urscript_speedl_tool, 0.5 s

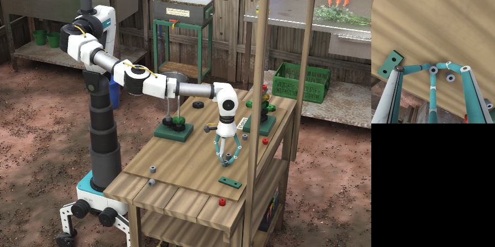R 159 1261 1827, 0 100 0, 36 0 93, 19, tips 0 -15 199, 14 8 199, -14 8 199. Base. Camera 1290, 0 51 86, 100 0 0

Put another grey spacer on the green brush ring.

speedl(in_tool([0.078, 0.046, -0.114, 0.00, 0.00, 0.00]), a=5)
rq_move(251)
set_thumb([0.000, -0.003, 0.002])
set_index([0.001, 0.002, 0.002])
set_middle([-0.003, 0.001, 0.003])
set_base([0.000, 0.000, 0.000])
